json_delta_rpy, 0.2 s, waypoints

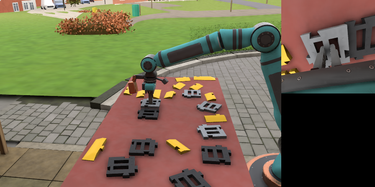R 805 -9 830, 0 0 -100, -11 99 0, 13. Base. Camera 468 1278 1407, 27 -89 -37, -96 -28 -4

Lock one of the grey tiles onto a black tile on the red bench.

{"arm": {"position": {"x": -2.0, "y": 1.3, "z": -4.6}, "grip": 0.00}}
